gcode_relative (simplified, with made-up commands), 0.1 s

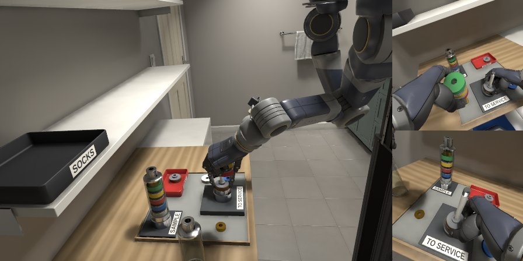R 424 -30 83, 0 42 -91, 100 0 0, 26, tips 15 18 124, 14 75 125, 6 44 67, -10 40 59, -21 40 54. L 400 103 232, 0 -38 -93, -100 0 0, 41, tips 15 -17 124, 23 -73 125, 6 -74 125, -10 -43 56, -22 -42 51. Base. Camera 346 735 632, 18 -90 -40, -98 -15 -10

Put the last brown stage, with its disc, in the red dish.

T1 G91 G1 X0.0 Y0.0 Z0.0 A0.0 B0.0 C0.0 S11.5
T1 M100 (thumb) -0.7 -8.2 4.1
T1 M100 (index) -1.1 7.9 4.0
T1 M100 (middle) 0.0 0.0 -1.8
T1 M100 (ring) 0.0 0.0 -0.9
T1 M100 (little) -0.3 0.9 -1.4
T2 G91 G1 X0.0 Y0.0 Z0.0 A0.0 B0.0 C0.0 S25.8
